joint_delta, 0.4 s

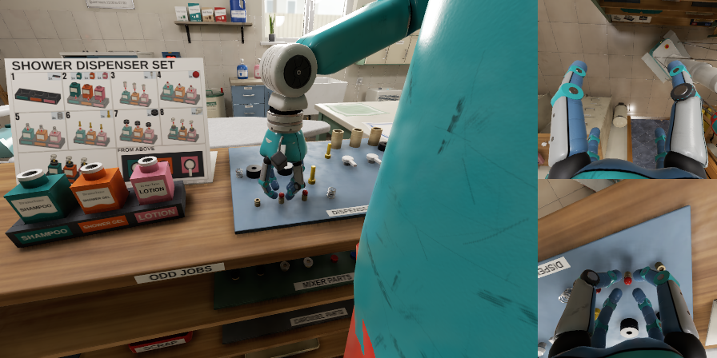R joints 28 88 -54 130 71 -69 74, 288 -391 41, 0 0 -100, 93 -36 0, 26, tips 0 -20 123, 20 0 123, 0 20 123, -20 0 123. L joints 80 67 -51 103 -78 108 -34, 436 285 323, 0 0 -100, 0 -100 0, 126, tips 0 73 123, 73 0 123, 0 -73 123, -73 0 123. Torso joints 542. Base. Head -58 31. Camera 124 -77 279, 45 -73 -52, -85 -53 0

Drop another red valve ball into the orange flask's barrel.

R497490487492483508503501t500501500i499500500r500500500 B500500500
